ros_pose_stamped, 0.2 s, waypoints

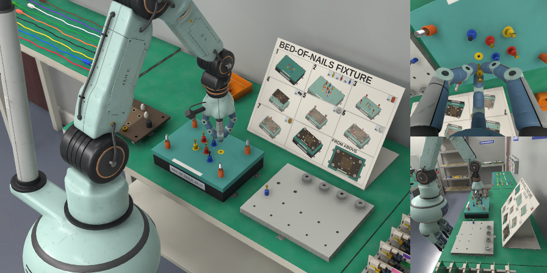R 379 -31 921, 0 -1 -100, 74 67 -1, 7, tips 0 -10 146, 10 6 146, -11 6 146. Base. Camera -673 -949 2081, 56 52 -64, 65 -76 -5
pose: {position: {x: 0.3787, y: -0.0306, z: 0.9205}, orientation: {x: 0.405, y: 0.914, z: -0.004, w: 0.002}}
gripper: {position: 0.0070}
thumb: {thumb_x: 0.0000, thumb_y: -0.0099, thumb_z: 0.1463}
index: {index_x: 0.0104, index_y: 0.0063, index_z: 0.1463}
middle: {middle_x: -0.0108, middle_y: 0.0062, middle_z: 0.1456}
base: {forward: 0.0000, left: 0.0000, turn_left: 0.000}

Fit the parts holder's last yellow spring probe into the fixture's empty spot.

pose: {position: {x: 0.3788, y: -0.0305, z: 0.9065}, orientation: {x: 0.404, y: 0.915, z: -0.001, w: 0.002}}
gripper: {position: 0.0000}
thumb: {thumb_x: 0.0000, thumb_y: -0.0014, thumb_z: 0.1422}
index: {index_x: -0.0005, index_y: -0.0007, index_z: 0.1403}
middle: {middle_x: -0.0009, middle_y: 0.0010, middle_z: 0.1408}
base: {forward: -0.0002, left: 0.0000, turn_left: 0.000}
